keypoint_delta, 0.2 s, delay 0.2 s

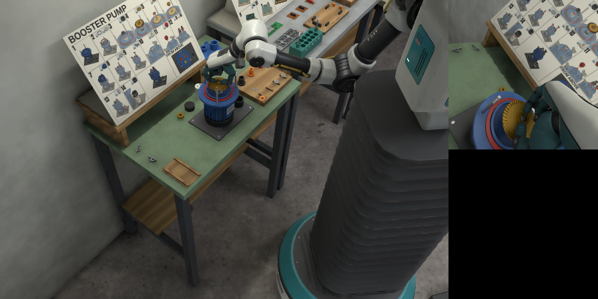R -21 959 1063, -1 100 0, -97 -1 24, 8, tips 18 31 106, 18 63 108, 7 45 62, -10 43 56, -22 41 51. Base. Camera 1898, 0 77 63, 100 0 0

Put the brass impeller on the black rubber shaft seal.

R500511500493500501508501498t500508496i502490495m500500500r500499500l501499501 B500500500
